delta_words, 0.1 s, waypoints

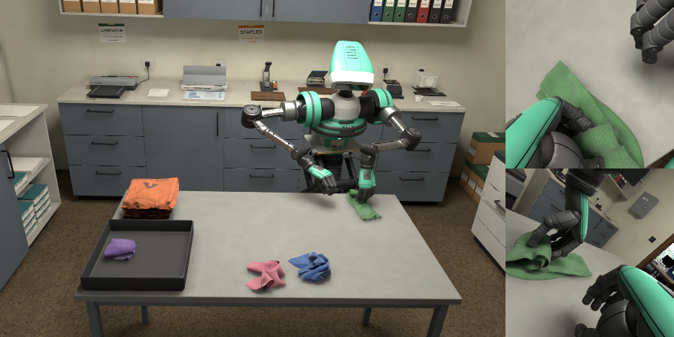R 378 953 1735, 27 94 -22, 73 -35 -58, 26, tips 15 27 124, 21 67 125, 4 67 125, -13 68 121, -27 70 110. L 530 974 1766, 0 91 41, 3 -41 91, 25, tips 15 -26 124, 21 -66 125, 4 -66 125, -13 -66 122, -28 -68 109. Base. Camera 1012, 1 44 90, 100 -3 0

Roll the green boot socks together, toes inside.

R left 1 close 1t500500500i500499500m500501499r500500500l500500500 L near 4 tipnear 5 open 4t501502500i500496500m500495500r500495500l500495500 B501500500
